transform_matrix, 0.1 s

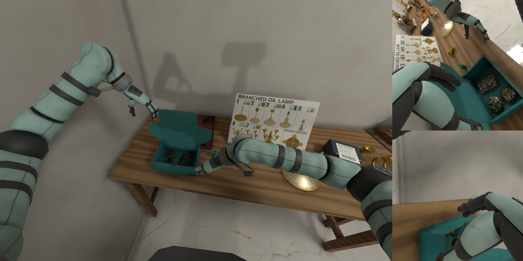R 429 -2 133, 43 18 -88, -45 89 -4, 81, tips 13 -10 103, 18 89 104, 3 90 105. L 516 250 324, 10 18 -98, -6 98 17, 62, tips 13 -2 105, 18 -77 106, 4 -76 105. Base. Head 5 37. Camera 129 9 612, 74 8 -67, 9 -100 -1
right matrix: -0.783 -0.450 0.431 0.429 -0.413 0.893 0.182 -0.002 -0.466 -0.035 -0.884 0.133; gripper: 0.081; thumb: 0.013 -0.010 0.103; index: 0.018 0.089 0.104; middle: 0.003 0.090 0.105
left matrix: -0.994 -0.057 0.096 0.516 -0.039 0.983 0.177 0.250 -0.105 0.172 -0.980 0.324; gripper: 0.062; thumb: 0.013 -0.002 0.105; index: 0.018 -0.077 0.106; middle: 0.004 -0.076 0.105
base: 0.000 0.000 0.000
head: 0.094 0.637

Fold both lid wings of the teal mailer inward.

right matrix: -0.777 -0.461 0.428 0.430 -0.423 0.887 0.187 -0.005 -0.466 -0.035 -0.884 0.134
left matrix: -0.994 -0.045 0.102 0.518 -0.026 0.984 0.176 0.250 -0.109 0.172 -0.979 0.321; gripper: 0.061
head: 0.096 0.638
